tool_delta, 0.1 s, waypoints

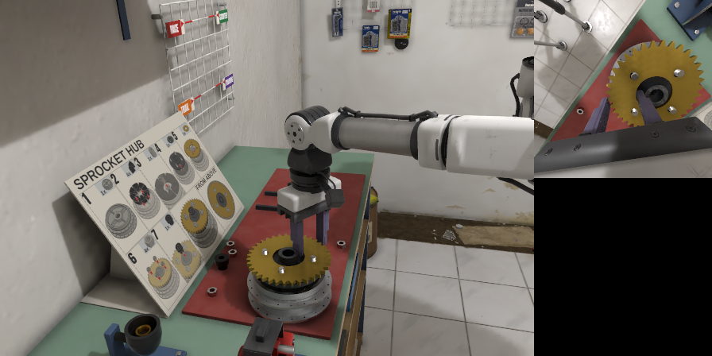R 56 453 682, -1 100 0, -81 0 -59, 47. Base. Camera 558, -2 42 91, 100 5 0

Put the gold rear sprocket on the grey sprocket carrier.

R500500500498500499503 B500500500
